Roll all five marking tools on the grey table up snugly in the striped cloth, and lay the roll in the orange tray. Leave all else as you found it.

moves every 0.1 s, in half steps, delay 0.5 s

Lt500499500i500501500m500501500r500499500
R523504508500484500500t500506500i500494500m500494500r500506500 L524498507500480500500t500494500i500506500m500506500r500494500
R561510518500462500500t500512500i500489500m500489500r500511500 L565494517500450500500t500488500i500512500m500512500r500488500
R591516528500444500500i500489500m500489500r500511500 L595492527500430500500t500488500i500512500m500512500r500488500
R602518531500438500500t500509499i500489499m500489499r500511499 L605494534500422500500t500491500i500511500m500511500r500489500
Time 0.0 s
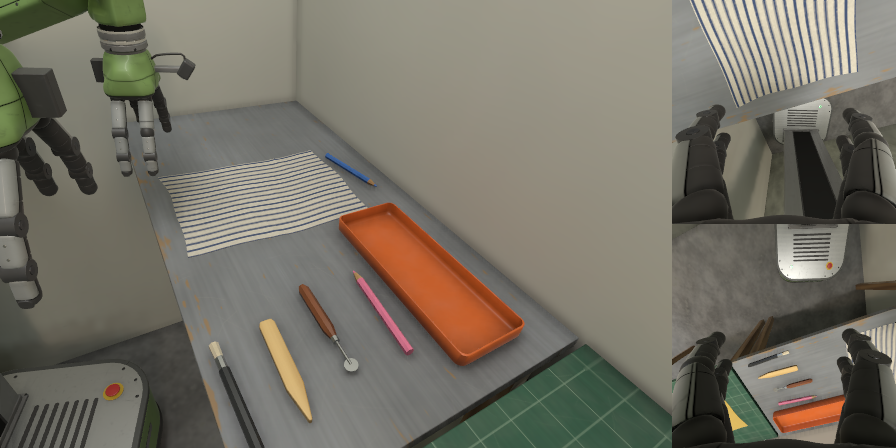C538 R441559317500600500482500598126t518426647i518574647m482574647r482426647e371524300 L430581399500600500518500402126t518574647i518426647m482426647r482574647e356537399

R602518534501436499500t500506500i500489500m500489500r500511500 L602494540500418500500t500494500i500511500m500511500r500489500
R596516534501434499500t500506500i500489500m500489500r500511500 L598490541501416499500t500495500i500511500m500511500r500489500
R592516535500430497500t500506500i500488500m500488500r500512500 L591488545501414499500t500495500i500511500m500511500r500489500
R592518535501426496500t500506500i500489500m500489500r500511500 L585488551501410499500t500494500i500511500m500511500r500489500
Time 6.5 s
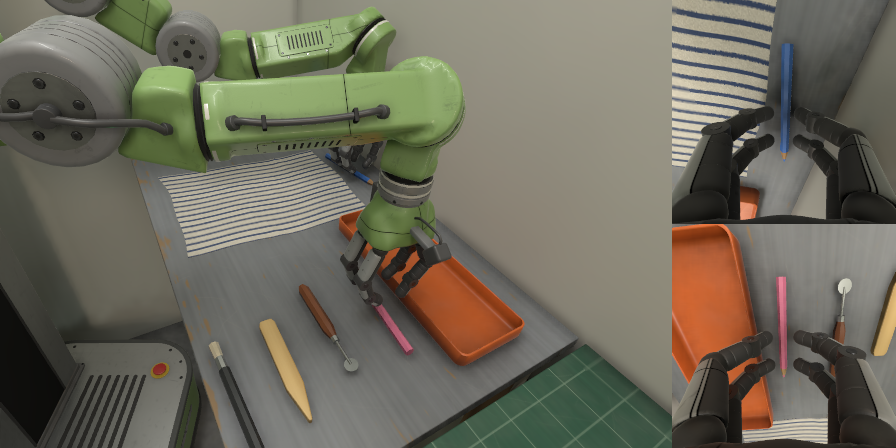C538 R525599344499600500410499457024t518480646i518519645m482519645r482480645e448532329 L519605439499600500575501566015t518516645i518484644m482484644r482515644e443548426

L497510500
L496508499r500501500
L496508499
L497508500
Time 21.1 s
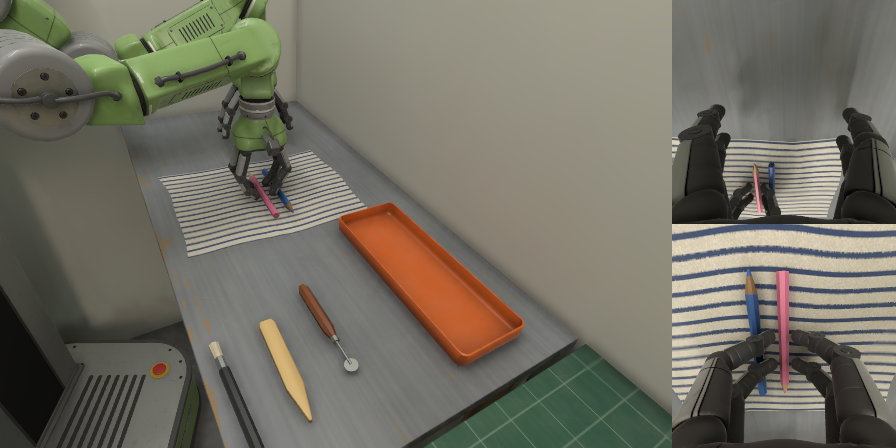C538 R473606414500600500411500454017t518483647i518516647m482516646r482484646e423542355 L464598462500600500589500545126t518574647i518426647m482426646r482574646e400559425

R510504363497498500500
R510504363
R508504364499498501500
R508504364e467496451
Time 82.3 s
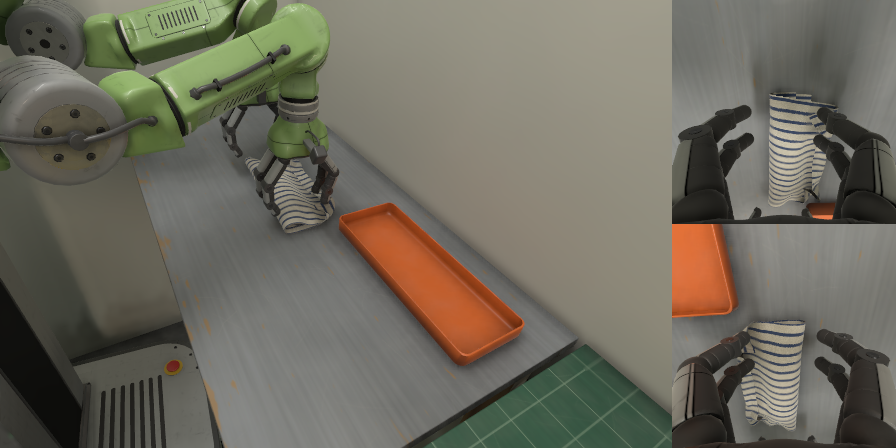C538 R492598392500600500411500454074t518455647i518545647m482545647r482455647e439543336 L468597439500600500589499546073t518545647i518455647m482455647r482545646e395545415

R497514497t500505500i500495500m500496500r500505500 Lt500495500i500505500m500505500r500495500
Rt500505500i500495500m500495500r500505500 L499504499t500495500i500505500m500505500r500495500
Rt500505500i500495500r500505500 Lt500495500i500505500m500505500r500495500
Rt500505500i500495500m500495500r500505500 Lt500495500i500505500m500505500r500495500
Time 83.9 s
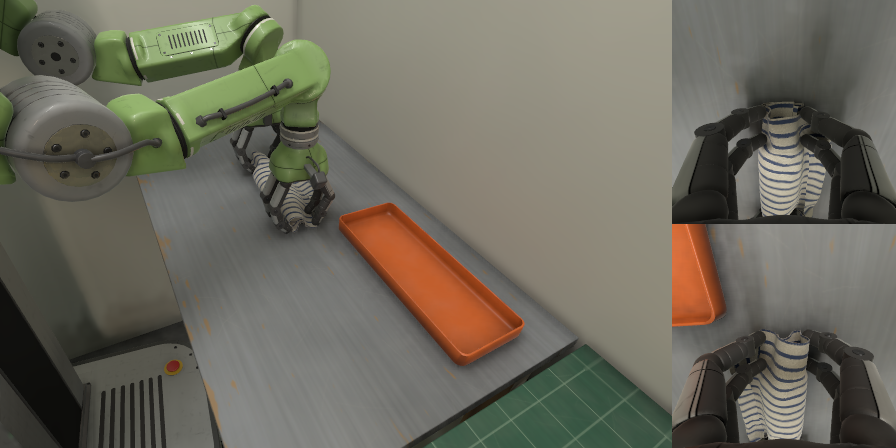C538 R493609393500600500411500454038t518473647i518527647m482529647r482471647e440547336 L470608440500600500589500546035t518524647i518473647m482472647r482528647e397550416

Rt500505500i500495500m500493499r500505500 Lt500494500i500505500m500506500r500494500
Rt500505500i500495500r500506500 Lt500494500i500505500m500507500r500494500
Rt500505500i500495500m500494500r500506500 Lt500494500i500505500m500507499r500493499
Rt500505500i500495500m500494500r500506500 Lt500494500i500505500m500508499r500492499
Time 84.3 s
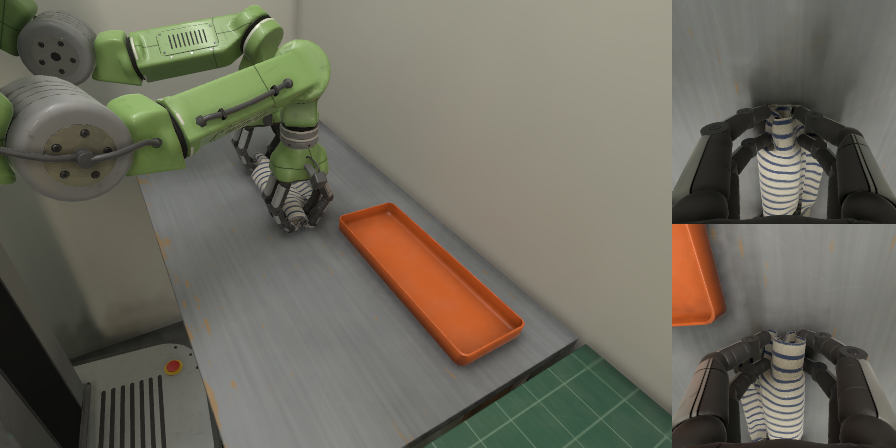C538 R493609393500600500411500454027t518479647i518522647m482523647r482476647e440547336 L470608440500600500589500546023t518517647i518478647m482478647r482524647e397550416

Rt500505500i500495500m500493499r500507499 Lt500494500i500505500m500508499r500492499
Rt500505500i500494500m500493499r500507499 Lt500494500i500506500m500507499r500492499
Rt500505500i500494500m500493499r500507499 Lt500494500i500506500m500508499r500492499
Rt500505500i500494500 Lt500495499i500507499m500503498r500496498
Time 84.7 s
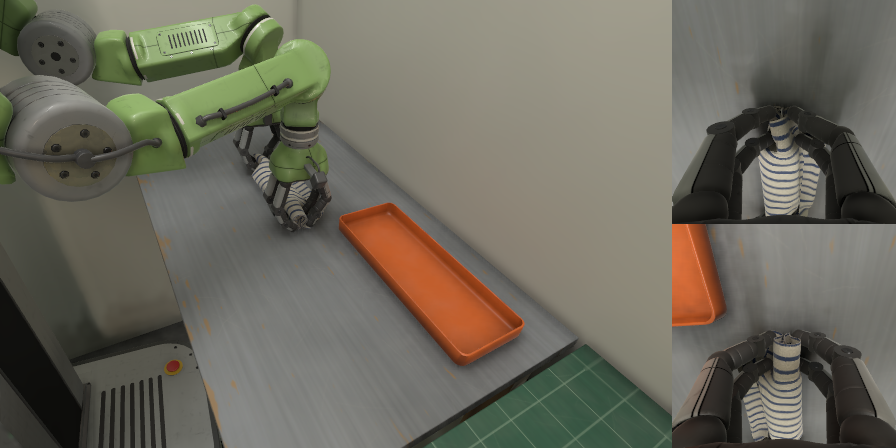C538 R493609393500600500411500454015t518485647i518516647m482519647r482478647e440547336 L470608440500600500589500546010t518510647i518484647m482481648r482522648e397550416

Rt500505500i500494500m500495499r500501500 Li500508499
Rt500506500i500494500m500498499 Lt500492496i500510495m500509496r500490496
Rt500507499i500492499 Lt500486493i500520491m500519493r500481493
Rt500506497i500491496m500491497r500509497 Lt500480489i500528485m500527488r500473488
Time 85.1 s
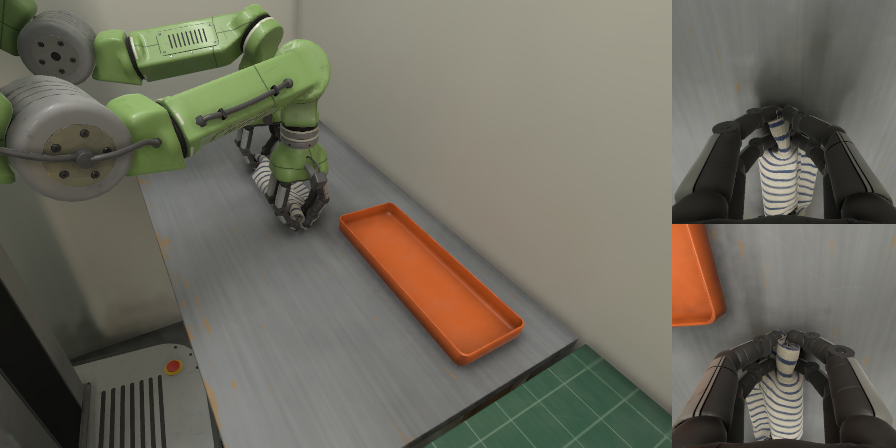C538 R493609392500600500411500454003t518491647i518510647m482515647r482483647e440547336 L470608440500600500589500546001t518504648i518487648m482485648r482518648e397550416

R497504500t500513493i500480490m500481492r500519493 Lt500479488i500529484m500524487r500476488
Rt500520489i500472484m500472487r500527488 Lm500522488r500479489
Rt500521489i500471483m500473486r500527488 Lm500521489
Rr500522489
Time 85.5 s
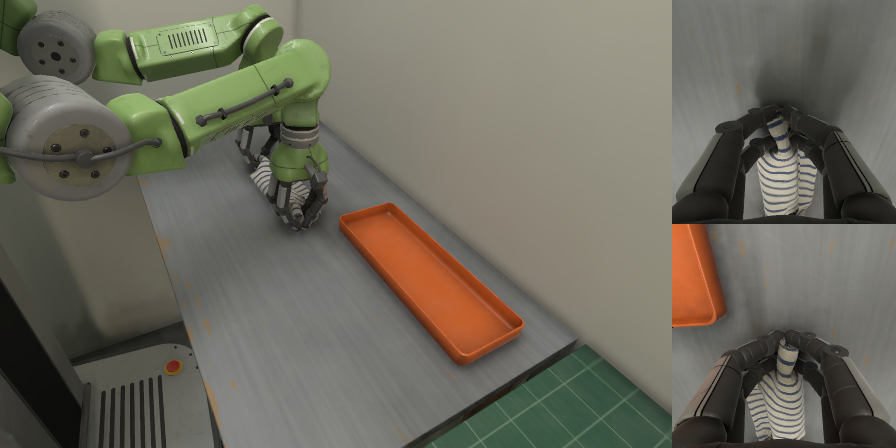C538 R493608392500600500411500455000t518494648i518509649m482513648r482483647e440547336 L470608440500600500589500546000t518504648i518487648m482488646r482515646e397550416

Rm500478488
Rt500520489
hold
R497496500 L500494497
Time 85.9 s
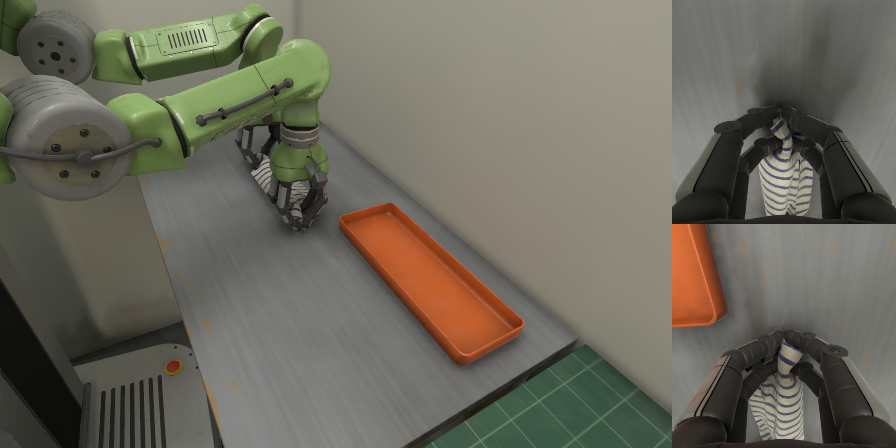C538 R493608392500600500411500455000t518494648i518508648m482506645r482490645e440547336 L470608440500600500589500546000t518503648i518488648m482493645r482510645e397550416

R497474500 L500472497
R497452500 L500450497
R499438499 L500440497t500482490i500526487m500518491r500482492
R500438494 L500438494
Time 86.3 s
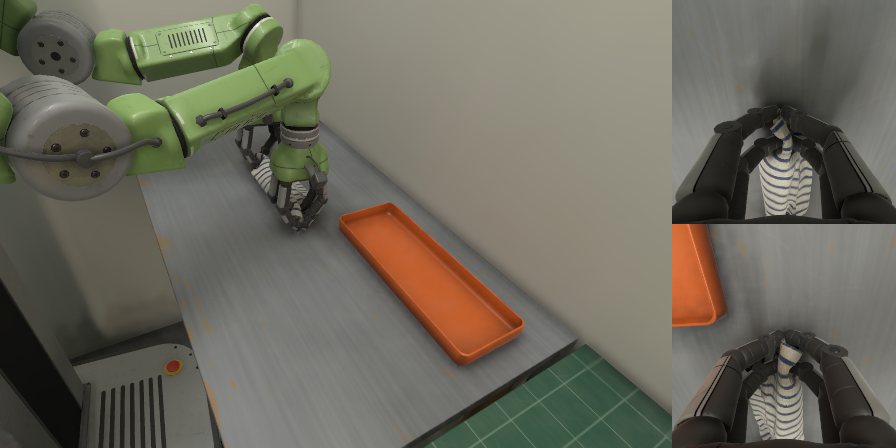C538 R493608392500600500411500455000t518494648i518508648m482506645r482490645e440547336 L470608440500600500589500546000t518503648i518488648m482493645r482510645e397550416

R508440486 L506440486t500481490i500527486m500519490r500481491
R521448470e508490497 L517448469t500480488i500529484m500521488r500479489e520490503
R538468445 L535468445
R551484426 L548484424
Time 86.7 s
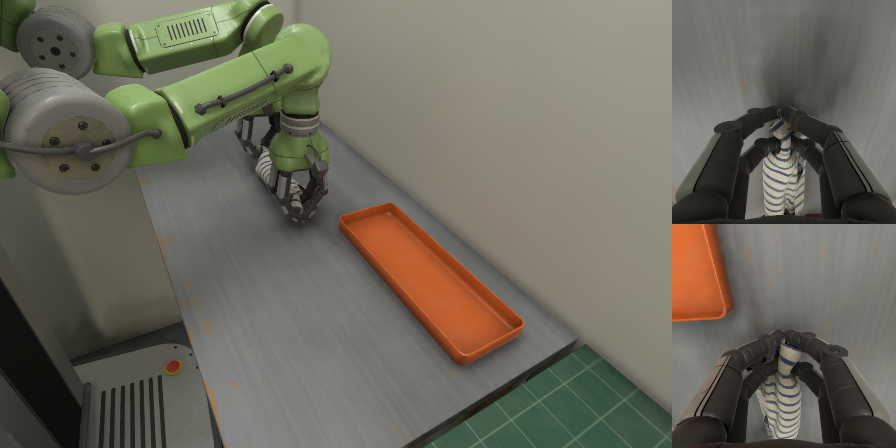C538 R493604393500600500411500455000t519495648i518508648m482506645r482490645e440545336 L471603440500600500589500546000t518503648i518488648m482493645r482509645e397548416

R558494417500498500500 L554494415500498500500t500480489i500529485
R558500414 L554500412e545496489
R557502415499498499500 L552502414
R555502417 L552502414
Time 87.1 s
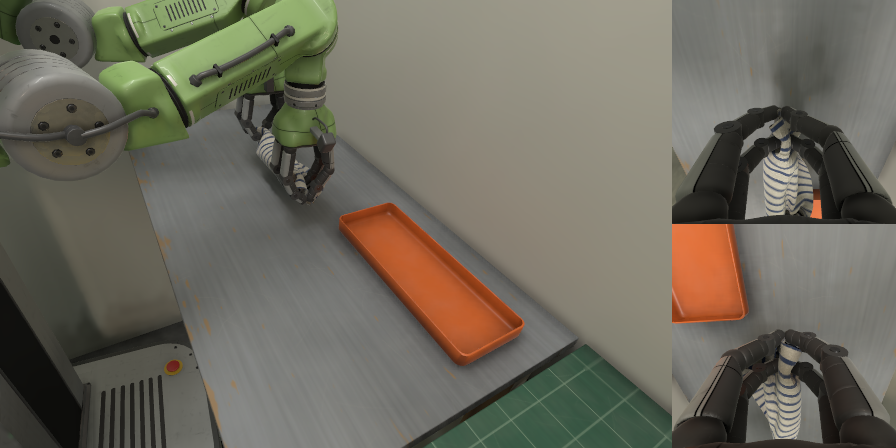C538 R495591388500600501411500454000t519495647i518508648m482506645r482490645e440541336 L473590435500600500589500546000t518503648i518488648m482493645r482509645e399544416

R555504417 L552502414499498499500
R558502417499498499500 L554502415
R558502417 L554502415
R557500418 L554502415
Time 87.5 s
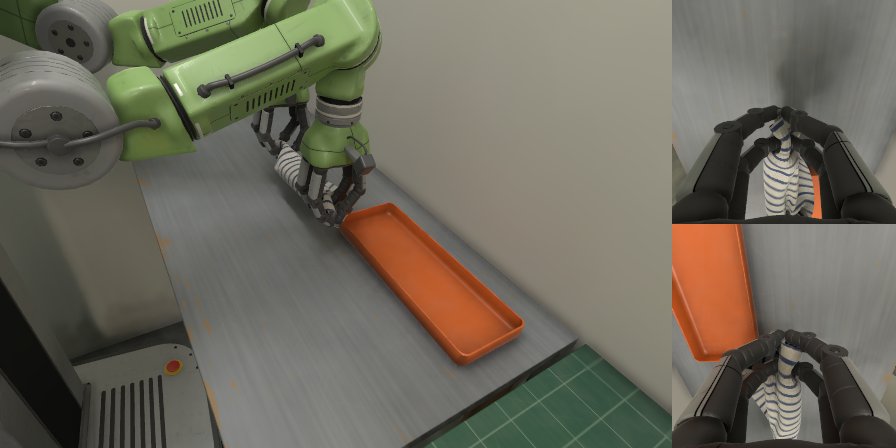C538 R507590371499600501411500454000t519495647i518508648m482506645r482490645e442540332 L484589418500600501589500546000t518503648i518488648m482493645r482509645e408544414

R555500417 L554500415499498499500
R555500417499498499500 L552500414
R557500418 L552502414
R548500429 L547502425
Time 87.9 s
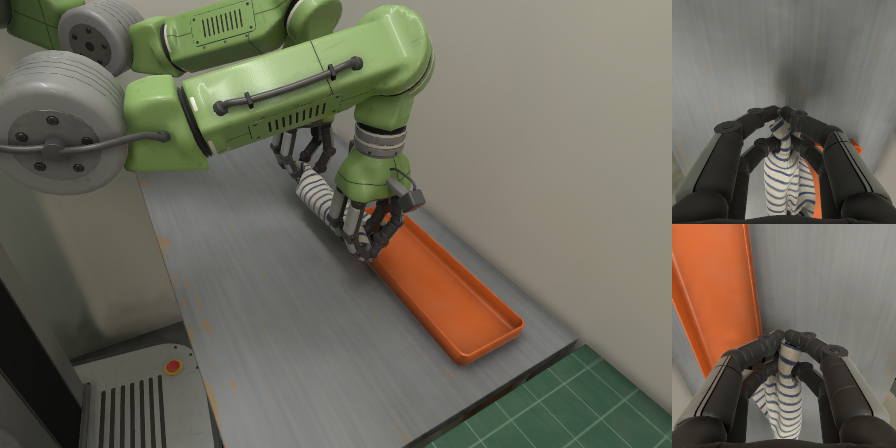C538 R519591354500600501412500452000t519495647i518508648m482506645r482490645e446539329 L495590400499600501588500547000t518503648i518488648m482493645r482509645e419543410

R528498458 L527500456
hold
R494496503
R493496504
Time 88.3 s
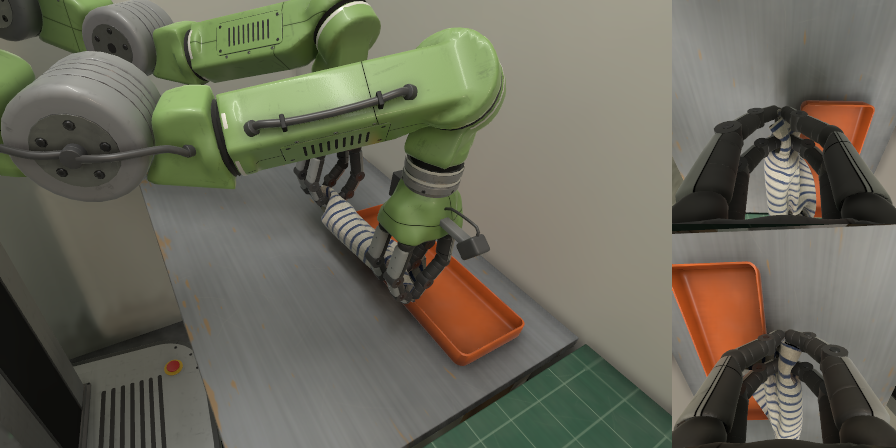C538 R531592336500600501412500452000t519495647i518508648m482506645r482490645e454538326 L506590382499600501588500548000t518503648i518488648m482493645r482509645e432541402

L497498503499498499500
hold
R500500500
R500498503
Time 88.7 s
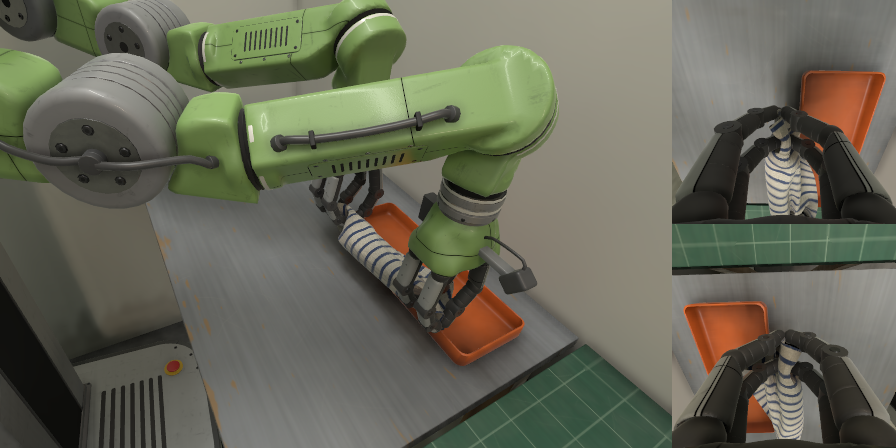C538 R537592328500600501412500452000t519495647i518508648m482506645r482490645e460537323 L511591374499600501588500548000t518503648i518488648m482493645r482509645e439539397

hold
hold
R496498501
L499498501
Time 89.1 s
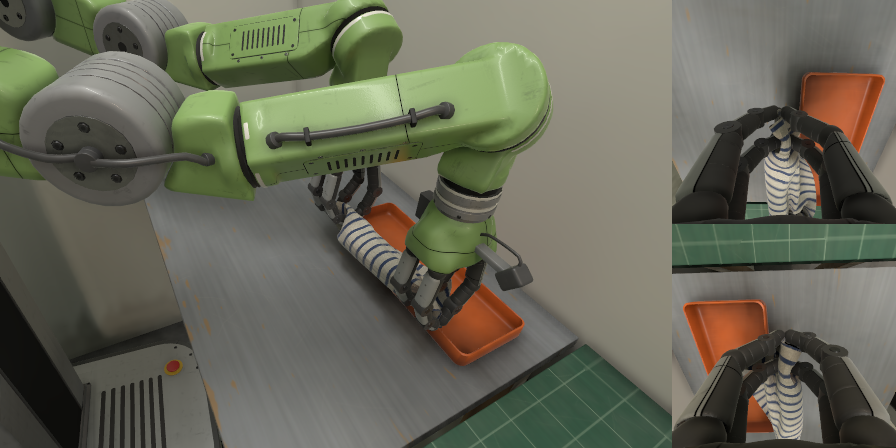C538 R537592329500600500412500452000t519495647i518508648m482506645r482490645e460537323 L511591374500600500587500549000t518503648i518488648m482493645r482509645e438539397

hold
R484500493496500510500e510500501 L484500493494500508500
R467502482487500521500e517492503 L467504482487500521500
R460508477483500528500 L462510479484500527500
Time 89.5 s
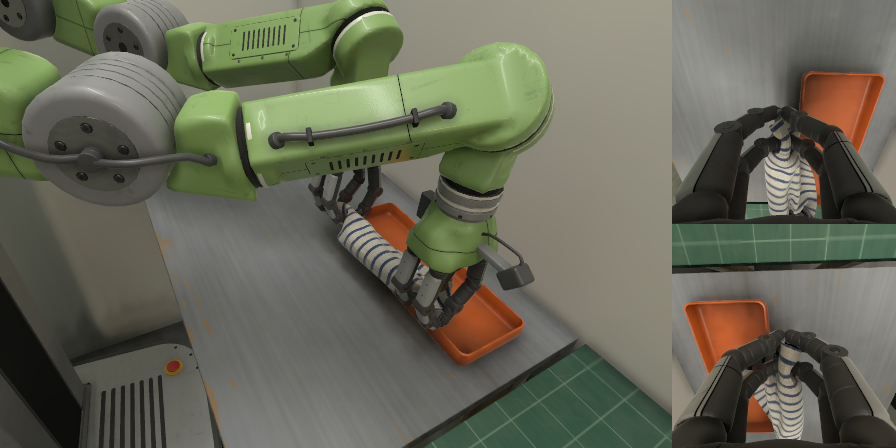C538 R537592329500600500412500452000t519495647i518508648m482506645r482490645e460537324 L511591374500600500587500549000t518503648i518488648m482493645r482509645e438539397

R465516482483500528500 L465518482484500527500
R483528494487500521500 L482528493487500521500
R506530506494500511500 L504532504493500513500
R524524516 L524524516497500503500
R535510521500500497500 L534510523500500497500
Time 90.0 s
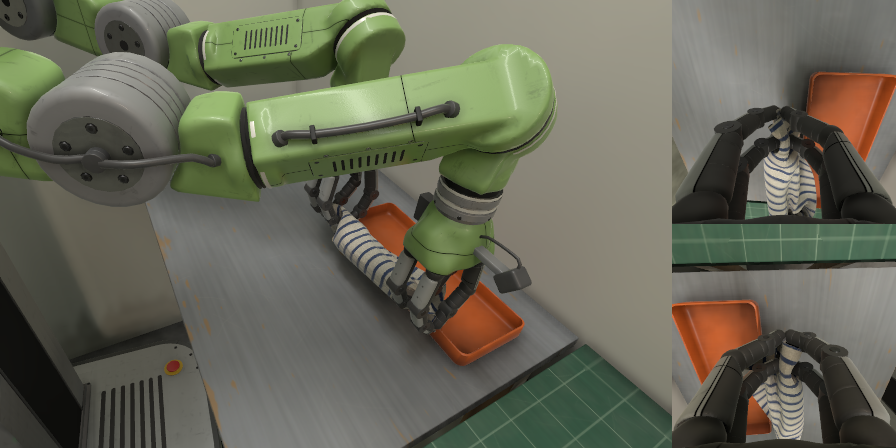C538 R534592327493600496413492452000t519495647i518508648m482506645r482490645e461537324 L508591372493600496587508549000t518503648i518488648m482493645r482509645e439538397

R540498525501498493500 L541500527503500494500
R541496527506500489500 L541496527504500490500
R541496527510500484500 L541496527508500483500
R540496525514500477500 L540498525513500476500
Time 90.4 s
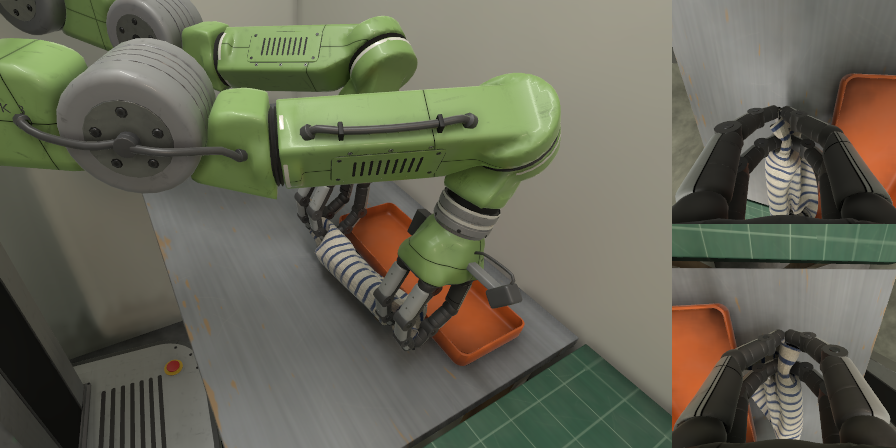C538 R530597325478597488415475453000t519495647i518508648m482507645r482490645e467535325 L505597370478597488585525547000t518503648i518488648m482493645r482509645e444537398

R538502524514500475500 L538502524514500475500
R534512523511500477500 L534510523513500479500
R533520521507500484500 L533522521508500486500
R530528518506500492500 L530530518504500490500
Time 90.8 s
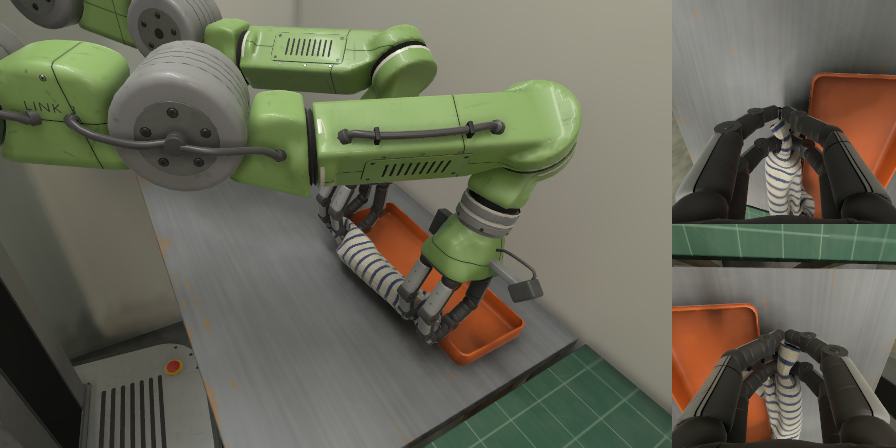C538 R539599330481598489415478453000t519495647i518508648m482507645r482490645e473535327 L513598375481598490585522547000t518503648i518488648m482493645r482509645e450534399

R525528517 L525528517
R523522514 L524520516
R521514516 L521514516
R521512516 L520512514
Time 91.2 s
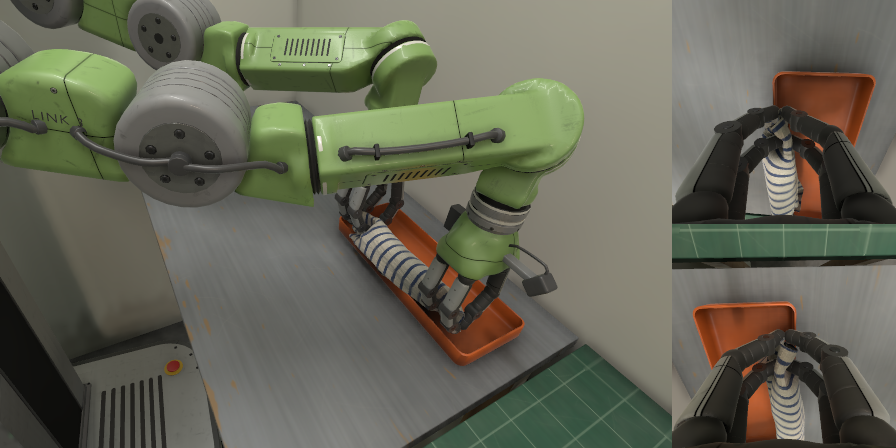C538 R547600335496600498413496451000t519495647i518508648m482506645r482490645e473539327 L522599380496600498587504548000t518503648i518488648m482493645r482509645e449536399

R514506511 L514508511
Lm500521489
hold
L496504501
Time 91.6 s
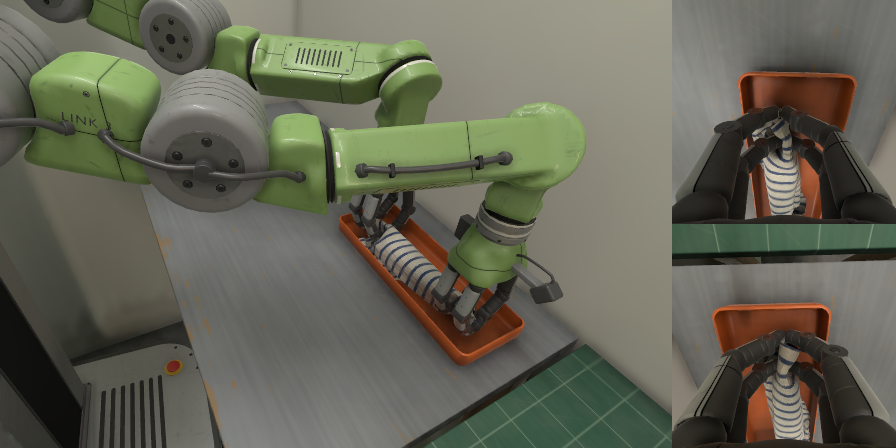C538 R554606338499600500413499451000t519495647i518508648m482506645r482490645e477540328 L529605383500600500587500549000t518503648i518488648m482493645r482509645e453535399

hold
hold
hold
R499500501
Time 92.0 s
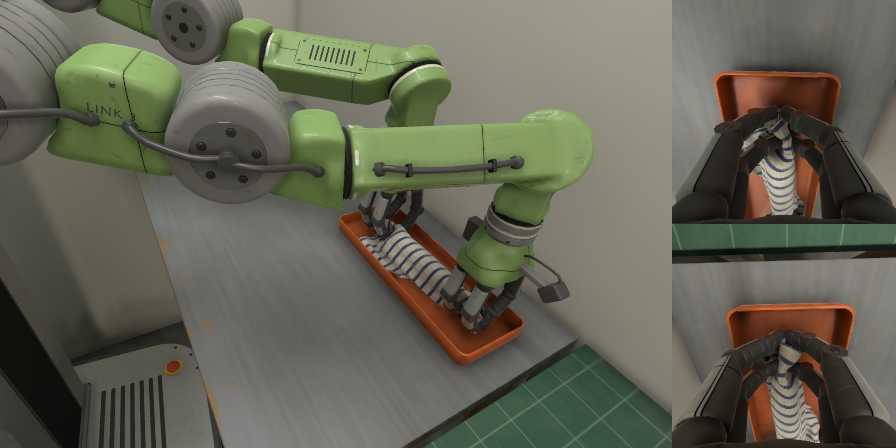C538 R557607340499600500413500451000t519495647i518508648m482506645r482490645e481539329 L532606385500600500588500548000t518503648i518488648m482493645r482509645e457532400

hold
hold
hold
hold
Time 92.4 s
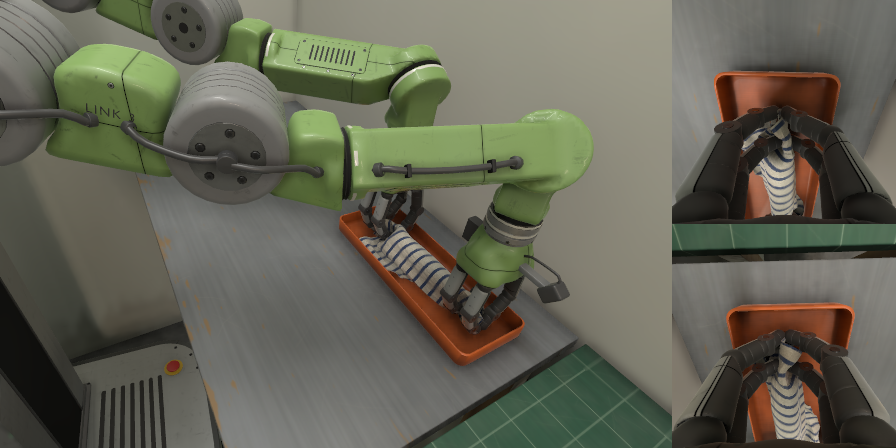C538 R557607340500600501413500451000t519495647i518508648m482506645r482490645e481539329 L532606385500600500588500548000t518503648i518488648m482493645r482509645e457533400

hold
hold
hold
hold
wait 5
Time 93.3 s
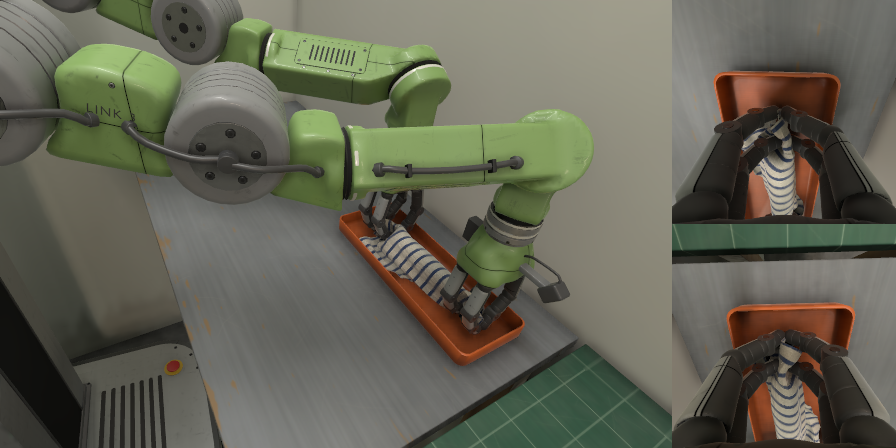C538 R557607340500600501413500451000t519495647i518508648m482506645r482490645e481539329 L532606385500600500587500548000t518503648i518488648m482493645r482509645e457533400

R497500500r500521490 L494504500t500481489i500528485r500480490
R496500499t499509494i500483490m500489494r500511495 L492502500t500492493i500518490m500511494r500489494
R494500500t499489499i500506497m500509500r500493500 Lt500513499i500497497m500491500r500508500
R494498500t499477499i500522498m500524501r500479501 L492502500t500525499i500482499m500477501r500521501
R494498500t500473500i500526500m500527502r500476502 Lt500528500i500477500m500473502r500524502
R494496500t500481500i500522501m500526501 L490498499m500472503
R494496500t500492500i500510500m500518500r500491501 Lt500508500i500491501m500478502r500509501
R494496500t500499500m500512499r500498500 L490500499i500498500m500484500r500502500
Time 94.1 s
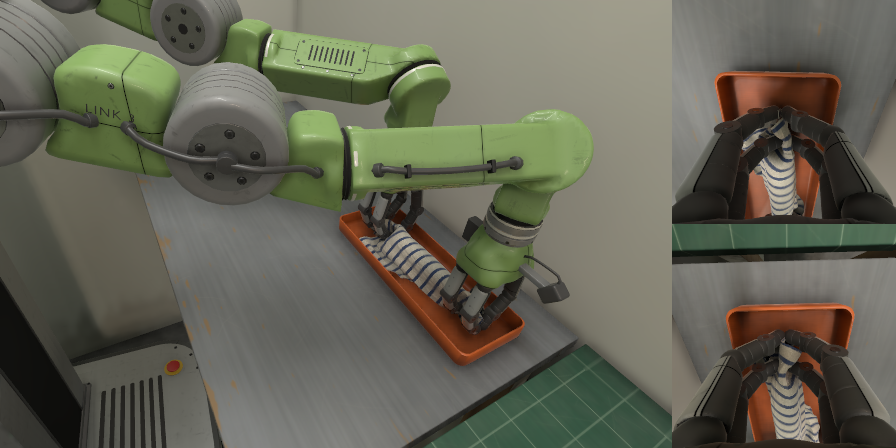C538 R557607340500600501413500451000t519494647i518508648m482507645r482490645e481539329 L532606385500600500588500548000t518504647i518489647m482493645r482509645e456533400

R494494500r500499500 L492498500m500489500
R494492500t500503499i500495499m500496500r500505499 L492496500m500493500
R497490500t500509498i500487497m500483498r500513497 L494492500m500497501
R497488500t500514497i500479495m500474496r500521495 L497488500m500501501
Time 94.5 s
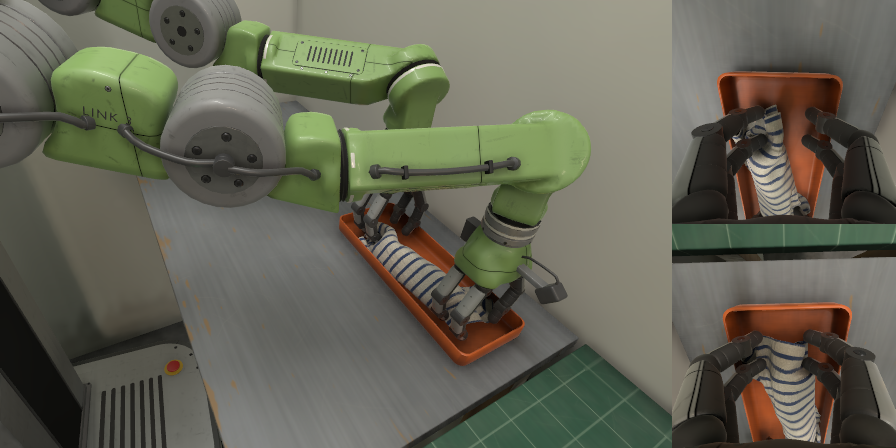C538 R557607340500600500413500451047t518468647i518531647m482533646r482469647e480540329 L531606385500600500587500548048t518532646i518469646m482469646r482531646e456534400

R497488500t500498501i500504501m500496501r500496501 L497488500m500504501
R497488500 L496488501m500508500
R497482500t500490502i500514503 L496484501m500509500
R496470501 L497476503
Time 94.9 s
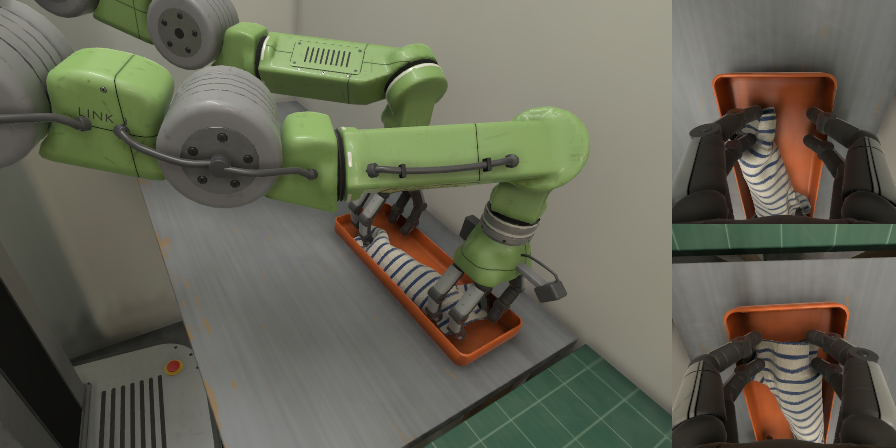C538 R556607340500600500413500451046t518469646i518531646m482539646r482470646e479540329 L531606385500600500587500548048t518532647i518468646m482458646r482532646e455534400

R496444501 L499450501
R494422500 L494422500
R484410493 L483408494
R469412486 L469408489
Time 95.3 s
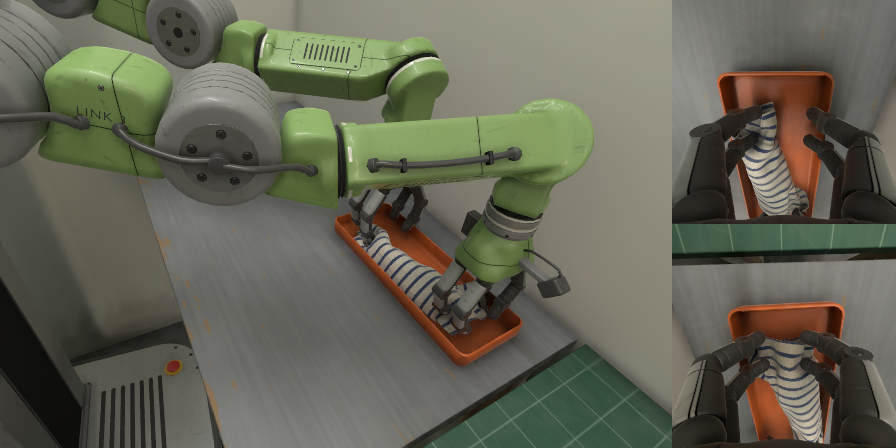C538 R556604339500600500413500451042t518470646i518528646m482529646r482472646e479539329 L531604385500600500587500548048t518532647i518468646m482463647r482532646e455534400

R458414480 L456410479
R452422477 L450418476
R466452486 L463450483
R484482496499500501500
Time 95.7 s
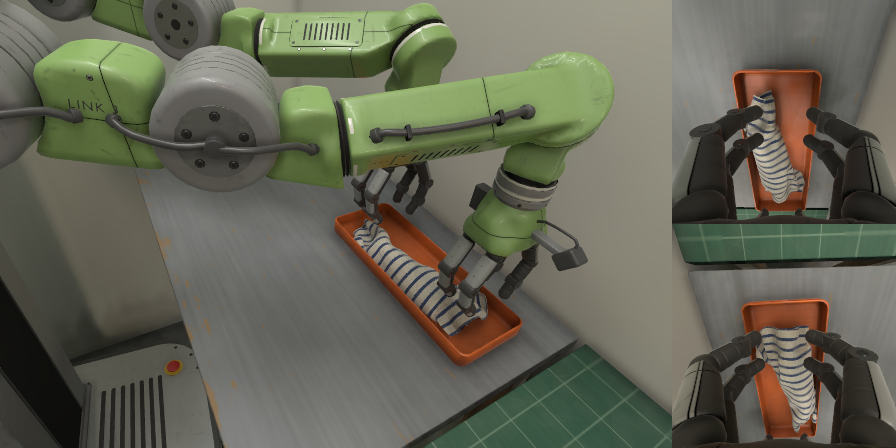C538 R556592339500600501413500451048t518468647i518532646m482532647r482468647e479536329 L530592385501600500587500549048t518532647i518468646m482468647r482532646e454532400

hold
hold
hold
hold
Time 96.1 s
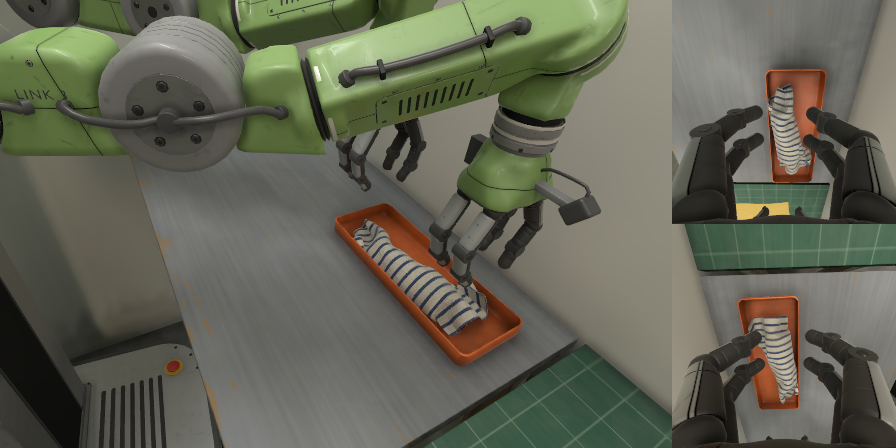C538 R548576335501600501413501451048t518468647i518532646m482532647r482468647e473530327 L522575381501600500587499549048t518532647i518468646m482468647r482532646e448528399

hold
R492496500 L493496501
R494496500 L494498503
hold
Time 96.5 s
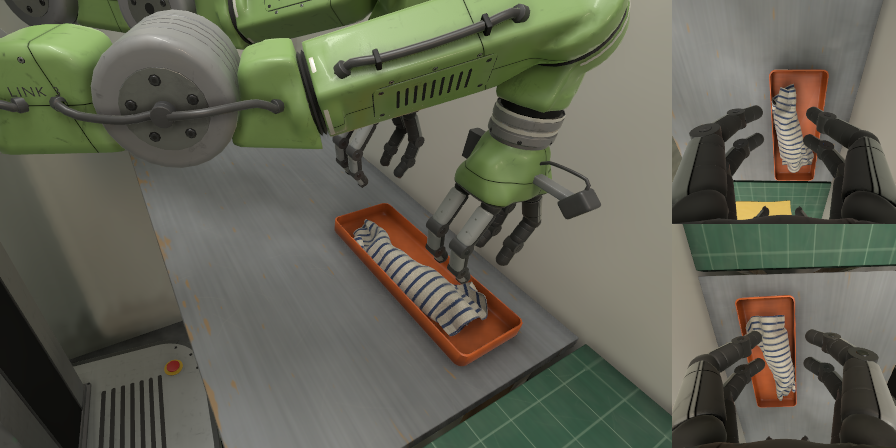C538 R547576335500600500413500451048t518468647i518532646m482532647r482468647e472529327 L522574380500600500587500548048t518532647i518468646m482468647r482532646e448527398

hold
hold
hold
hold
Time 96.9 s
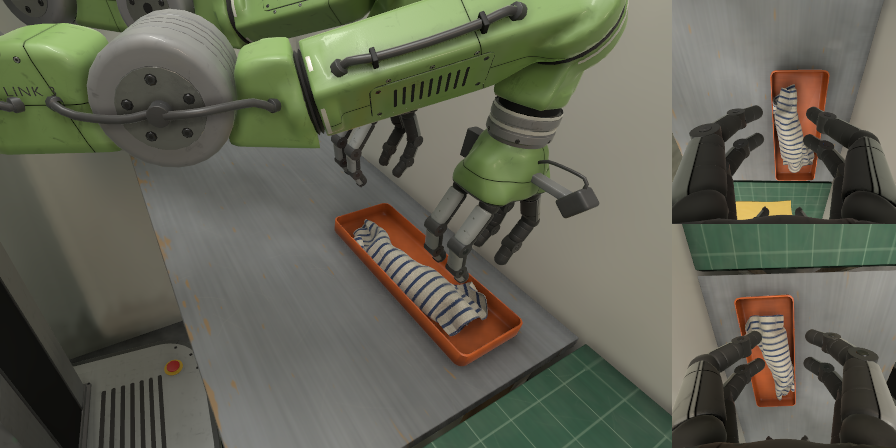C538 R546575335500600500413500451048t518468647i518532646m482532647r482468647e471529327 L521574380500600500588500548048t518532647i518468646m482468647r482532646e448527398

hold
hold
hold
hold
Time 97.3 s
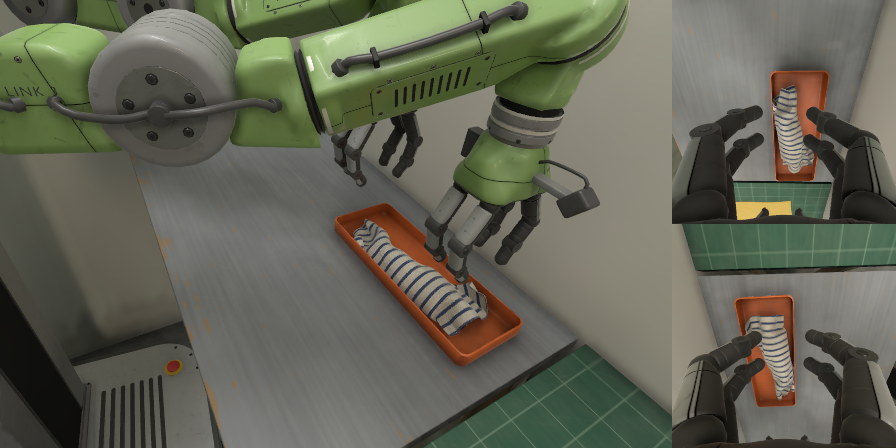C538 R547575335500600500413500451048t518468647i518532646m482532647r482468647e471529326 L521574380500600500587500548048t518532647i518468646m482468647r482532646e448528398

hold
hold
hold
hold
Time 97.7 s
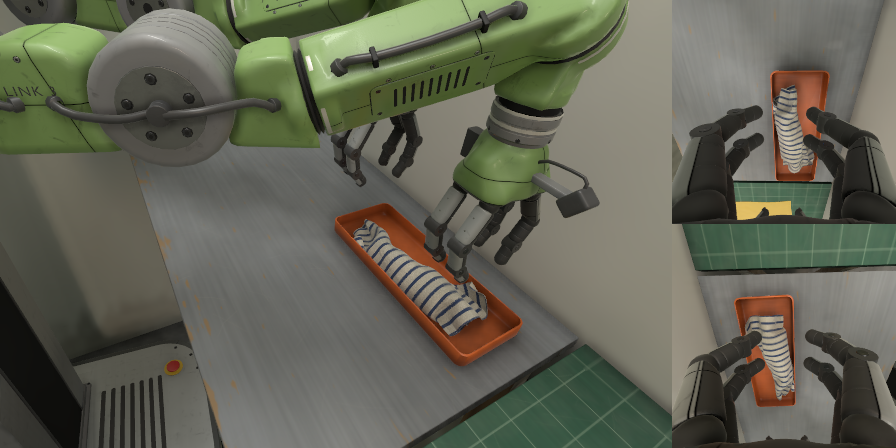C538 R547575335500600500413500451048t518468647i518532646m482532647r482468647e471529326 L521574380500600500587500548048t518532647i518468646m482468647r482532646e447528398

hold
hold
hold
hold
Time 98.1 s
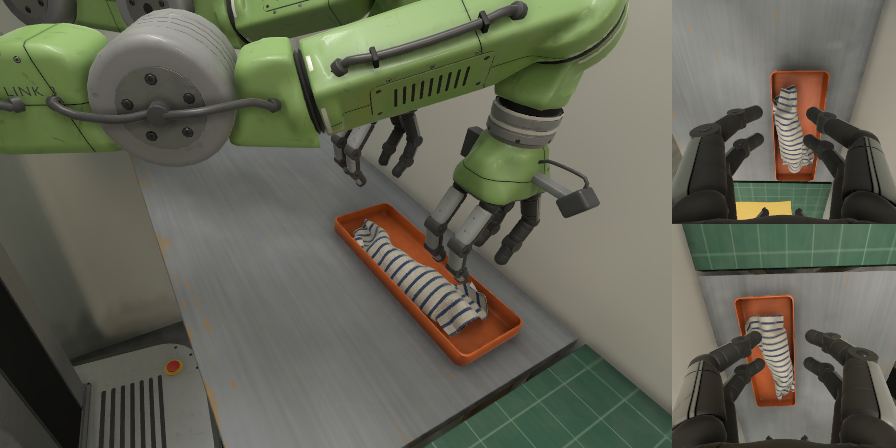C538 R547575335500600500413500451048t518468647i518532646m482532647r482468647e471529326 L521574380500600500587500548048t518532647i518468646m482468647r482532646e447528398

done
